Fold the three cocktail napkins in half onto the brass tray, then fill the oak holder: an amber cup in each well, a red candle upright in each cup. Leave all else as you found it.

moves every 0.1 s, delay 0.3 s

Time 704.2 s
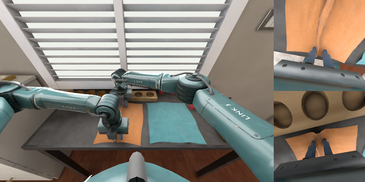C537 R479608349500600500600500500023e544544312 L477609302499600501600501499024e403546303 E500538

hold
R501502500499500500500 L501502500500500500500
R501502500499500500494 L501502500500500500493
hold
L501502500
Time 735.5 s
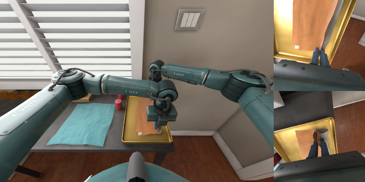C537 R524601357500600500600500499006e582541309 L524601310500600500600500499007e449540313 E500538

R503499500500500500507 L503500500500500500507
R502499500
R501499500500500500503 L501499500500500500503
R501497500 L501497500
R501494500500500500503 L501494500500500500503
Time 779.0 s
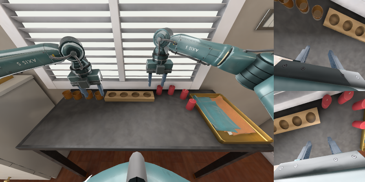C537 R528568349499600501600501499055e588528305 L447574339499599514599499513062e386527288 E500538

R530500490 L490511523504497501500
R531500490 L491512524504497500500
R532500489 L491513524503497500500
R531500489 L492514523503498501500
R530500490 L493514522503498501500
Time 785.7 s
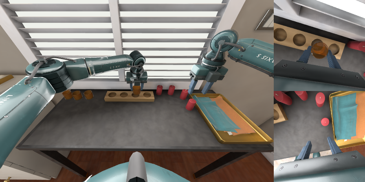C537 R570569335500600500600500499055e619532280 L503588369499596527600500503052e442533313 E500538

L514501501
L511503501500501500500
L509504501500501500500
L509506501
L508507501
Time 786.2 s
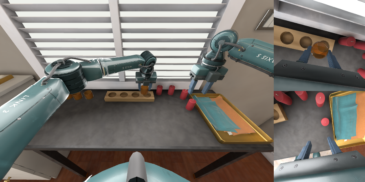C537 R570569335500600500600500499055e619532280 L514589369500596528600500500052e451534313 E500538

L506507502500501500500
L504505502
L503504501
hold
hold
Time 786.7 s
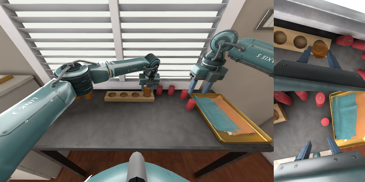C537 R570569335500600500600500499055e619532280 L517592370500596528600500499052e455536312 E500538

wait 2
L500500500
L500501501
hold
L500502501
L500503501
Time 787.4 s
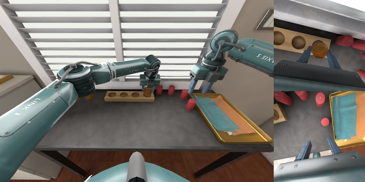C537 R570569335500600500600500499055e619532280 L518593370500596528600500499052e456537312 E500538

L500505500
L500505500
L500504500
hold
hold
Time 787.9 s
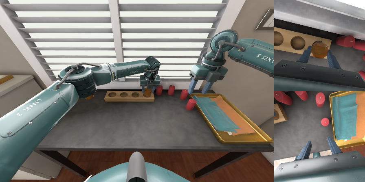C537 R570569335500600500600500499055e619532280 L518595370500596528600500499052e456538312 E500538

hold
L500501500
L500503500
L500504500
L500505500
L500506500
L500507500
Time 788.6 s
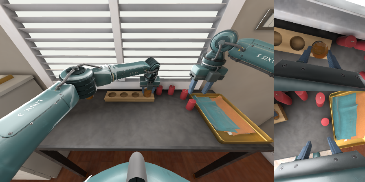C537 R570569335500600500600500499055e619532281 L518596370500596528600500499052e456538312 E500538

L500507500
hold
hold
L500504500
L500501500
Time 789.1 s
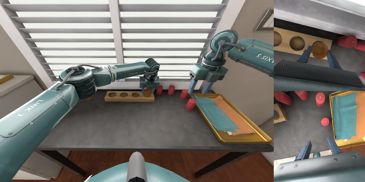C537 R570569335500600500600500499055e619532281 L518597371501596528600500499052e456539312 E500538

L499500500
L499498500
hold
L500499500
L500502500
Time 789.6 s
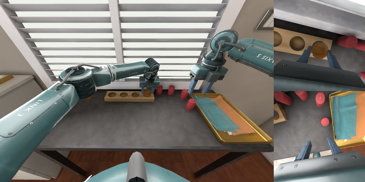C537 R570569335500600500600500499055e619532280 L517596370500596528600500499052e455538312 E500538

L500503500
L500502500
L500501500
L500501500
hold
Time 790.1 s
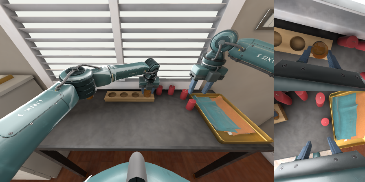C537 R570569335500600500600500499055e619532280 L517597370500596528600500499052e455539312 E500538

hold
hold
L500502500
L500503500
L500504500
L501503500
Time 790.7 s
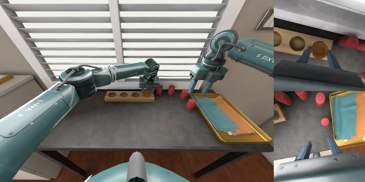C537 R570569335500600500600500499055e619532280 L517598370500596528600500499052e455539312 E500538

L501502500
hold
hold
L500501500500500499510
hold
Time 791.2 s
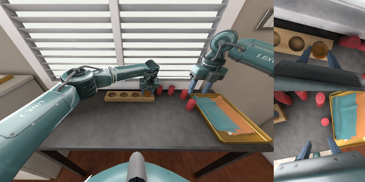C537 R570569335500600500600500499055e619532281 L517599371500596528600500499052e456540312 E500538

hold
hold
L500497499
L500493499
L500487499
L500481499
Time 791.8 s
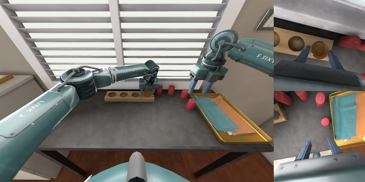C537 R570569335500600500600500499055e619532280 L517599370501596528600500499062e455540312 E500538

L500480499
L500483499
L500489499
hold
hold
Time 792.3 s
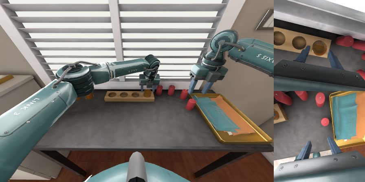C537 R570569335500600500600500499055e619532280 L517591370501596528600499499062e455535312 E500538

hold
L492500500
L483500500500499501500
L475499501500497500500
L473499500499497500500
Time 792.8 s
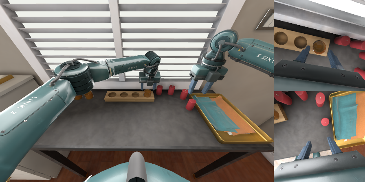C537 R570569335500600500600500499055e619532280 L516589370501596528600500499062e453534312 E500538

L468499500499497500500
L465499500500497500500
L461499501500496500500
L460499500500496500500
L457499500500496500500
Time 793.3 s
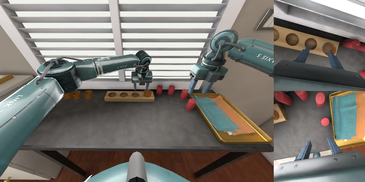C537 R570569335500600500600500499055e619532280 L502588370499596527600500504062e438533313 E500538

L455499500500496500500
L454499501499496500500
L454499501499496501500
L453499500500495501500
L453499500500495500500
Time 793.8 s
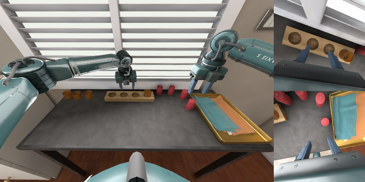C537 R570569335500600500600500499055e619532280 L477588370497596527599499512062e419533309 E500538

L454499500500496500500
L456499500500496500500
L457499500500495500500
L459499501500496500500
L462499501500496500500
